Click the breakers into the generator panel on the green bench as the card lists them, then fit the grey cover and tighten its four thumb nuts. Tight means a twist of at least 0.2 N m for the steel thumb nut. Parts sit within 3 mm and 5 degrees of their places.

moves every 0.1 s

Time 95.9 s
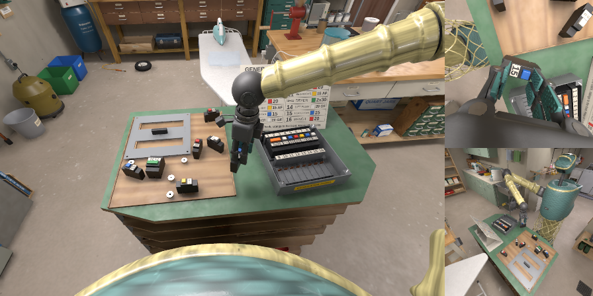C549 R519628360499600500535501594041e626523332 E499548

R569505512501474499500e559524461
R565507511501475499500e551524461
R556507510500478499500e541522466
R547507509500482499500e532519471
R536506507500486499500e523514478
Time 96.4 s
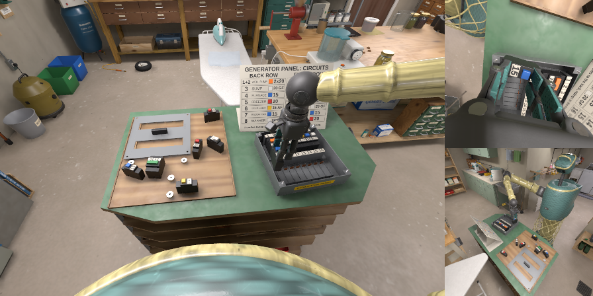C549 R550631366499600500495500600041e653536312 E499548

R526504505500490499500e516511484
R516502504500494499500
R508501502500497499500
R503500501
hold
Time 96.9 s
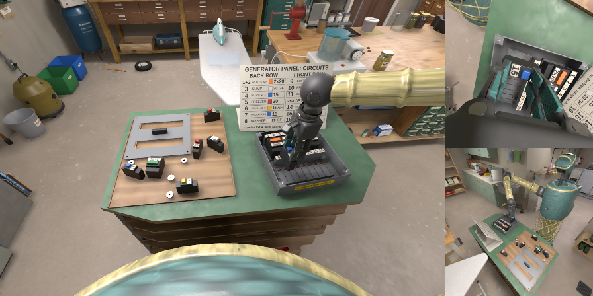C549 R561633368500600500481500598041e658539307 E499548

hold
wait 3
R498499499
hold
R499500500
hold
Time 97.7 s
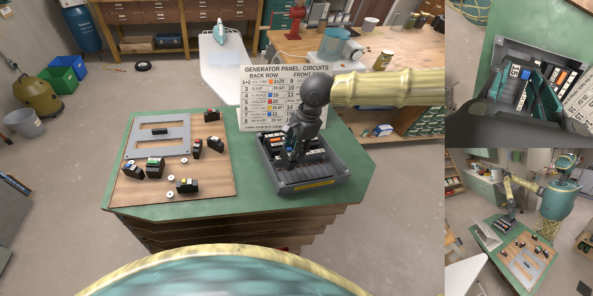C549 R560633368500600500481500598041e658539307 E499548

hold
hold
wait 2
R500511499500499501500
R501523498500499502500
R501528499
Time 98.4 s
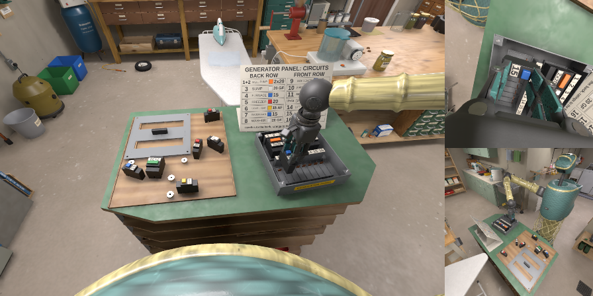C549 R561639367499600500480500598041e658541308 E499548

R500528500e498512508
R499524500e499511507
R499518500e499508505
R500514500501500500500
R500513499
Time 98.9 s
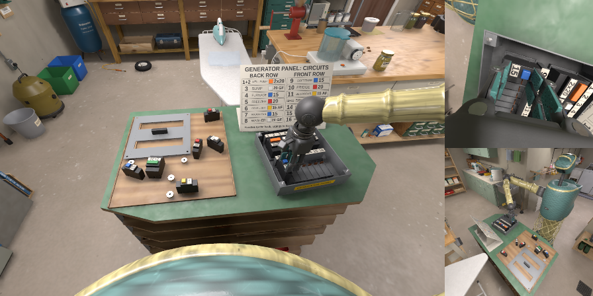C549 R561651367499600500480500598041e657546311 E499548

R499512499
R499510500
R499509500
R500508500
R500502500
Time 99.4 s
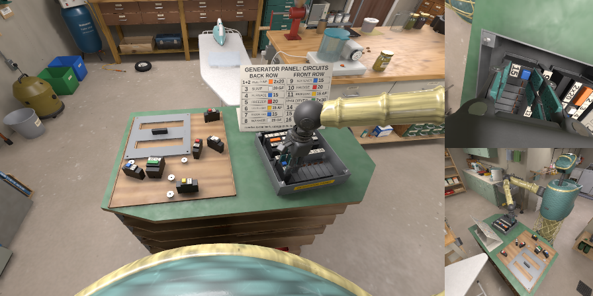C549 R561654368499600500480499598041e657546313 E499548

R500496500
R500495500
hold
hold
R499499499
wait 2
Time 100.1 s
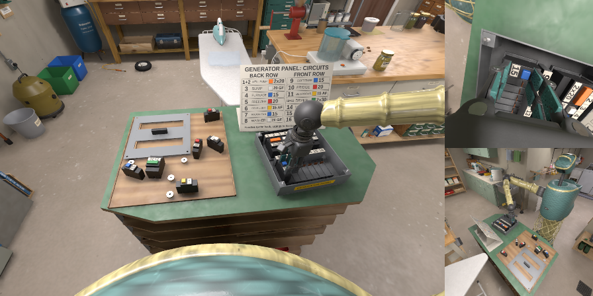C549 R561653367499600500480499598041e657546312 E499548

hold
R500499499500500500513
hold
hold
hold
R499497501
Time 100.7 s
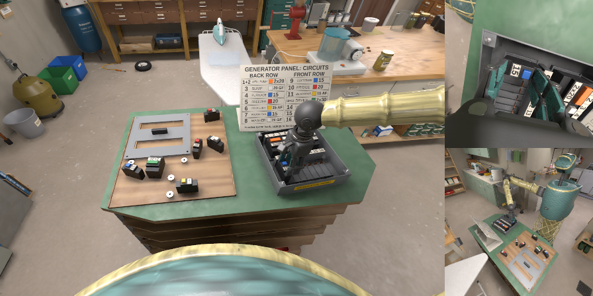C549 R561653367499600500480499598054e657546312 E499548

R498489502
R497480504500498500500
R493472507500495500500e497490499
R488472513500493500500e491489506
R482482521500489500500e482491518
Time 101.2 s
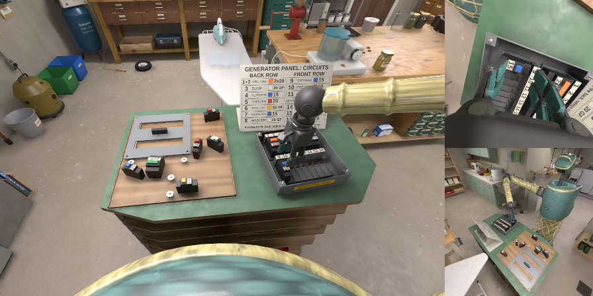C549 R558642371498600500474499597054e655541312 E499548

R475492529500485499500e475492528
R468498536500481499500e467494536
R463500542500477500500e461497540
R458500547501474500500e457500542
R455499551501472500500e453503542
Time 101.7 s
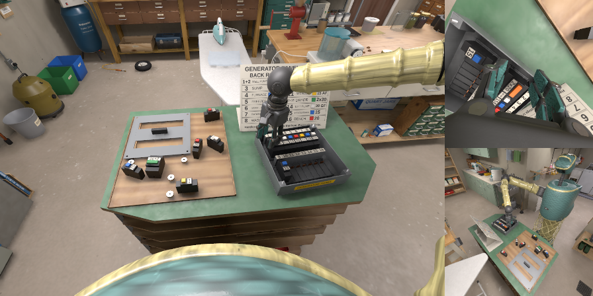C549 R540640391499600499439500579054e635538332 E499548

R453500553501471500500e452508540
R453501554501470500500e450512538
R453500554501470500500e448513535
R453500554502471500500e447515532
R452501554502471501500e445518530
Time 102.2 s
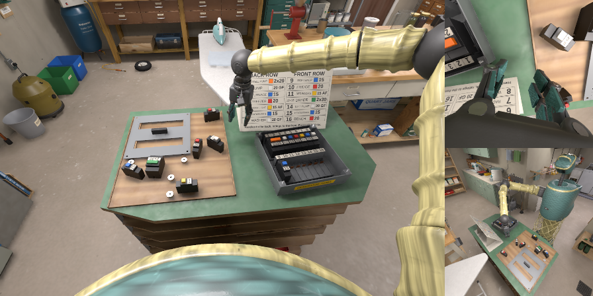C549 R514640420500600499406500534054e606545353 E499548

R454502554502471501500e443522528
R457505551502472500500e444523523
R461506546502475500500e446523519
R465507539502479500500
R472507532502483500500
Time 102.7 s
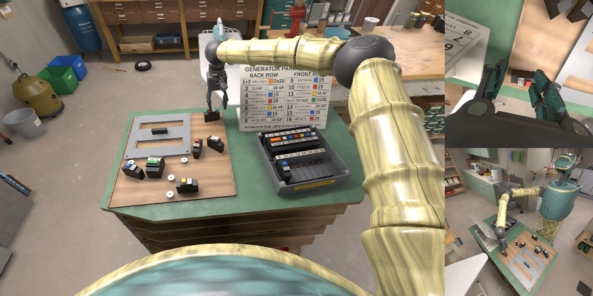C549 R491643446500600499401500485054e575557365 E499548

R479507525502486500500
R486505518502490500500
R493503510501495500500
R498501505501498500500
R499500502
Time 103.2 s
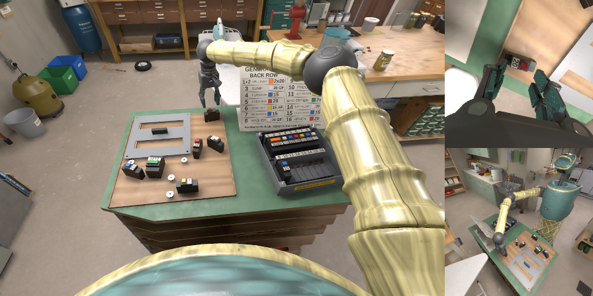C549 R483645455500600499405499469054e563562367 E499548

hold
hold
hold
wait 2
R501499500
hold
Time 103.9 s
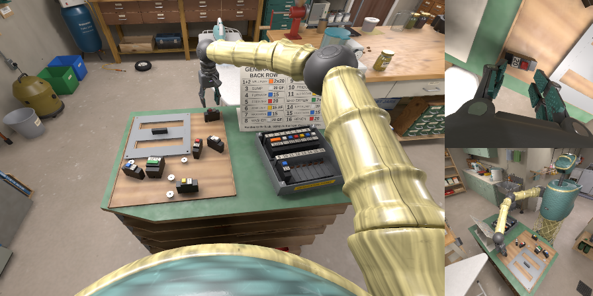C549 R484645455500600500405500469054e563562367 E499548

hold
hold
R501509498500501500500
R502518497e504511501
R502521499500501500500
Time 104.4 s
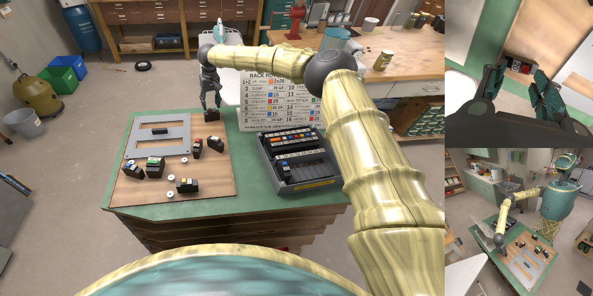C549 R484650454500600500404500470054e564565367 E499548

R500518500
R499510499
hold
hold
R501499500500500500477
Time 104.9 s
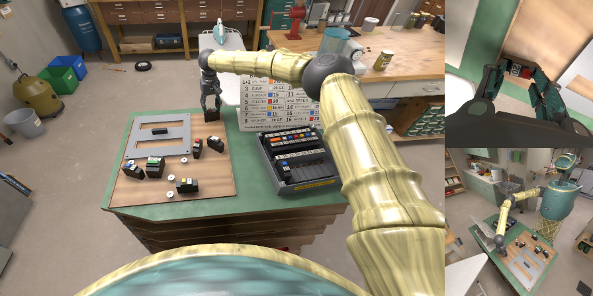C549 R484654454500600500404500471054e563567367 E499548

R500500500
hold
hold
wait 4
R499500500
hold
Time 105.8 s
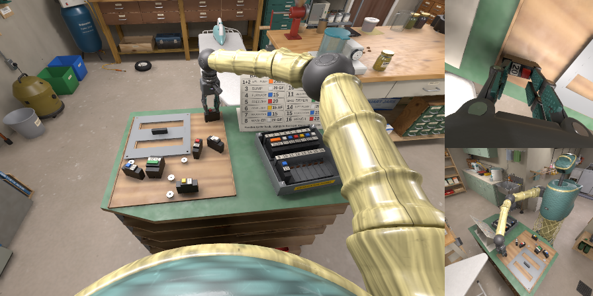C549 R484654454500600500404500471041e563567367 E499548

hold
hold
R500494500
R500485500
R500468499e503483498
R500454498e505478497
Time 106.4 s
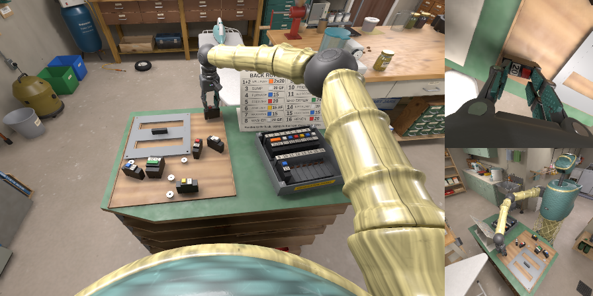C549 R484647454500600500404500471041e564563367 E499548

R503450496500502500500e508474496
R508455492500505499500e513475495
R515470485499508500500e523477493
R521484478499512500500e531481492
R529493470499517500500e542483489
